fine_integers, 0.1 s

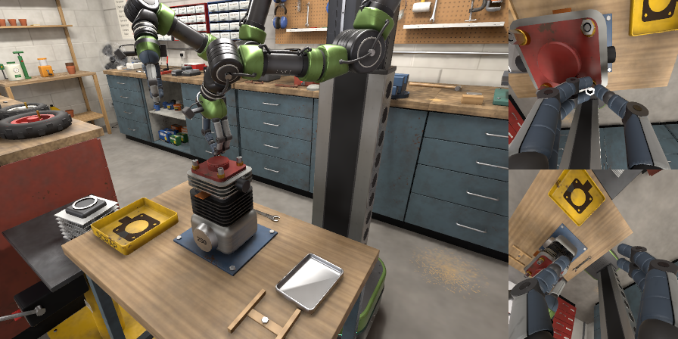R 535 -335 384, 0 0 -100, -59 -81 0, 70, tips 0 -45 145, 12 43 147, -12 43 146. L 510 -141 258, 1 1 -100, -19 -98 -1, 1, tips 0 9 145, 12 -9 146, -12 -11 146. Base. Camera 1027 395 549, -70 -56 -44, -61 79 -4
53494,-33489,38434,-29841,9787,-32,7024,0,-4468,14533,1151,4278,14684,-1152,4256,14645,51042,-14122,25773,-31129,3043,-66,149,0,858,14467,1151,-935,14561,-1151,-1066,14553,0,0,0

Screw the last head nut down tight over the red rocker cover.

53490,-33491,38427,-29840,9786,-22,7045,0,-4477,14532,1151,4313,14686,-1152,4291,14647,50889,-14069,25902,-28675,12811,-33,0,0,-252,13941,1152,-220,14285,-1152,-336,14296,-14,3,2
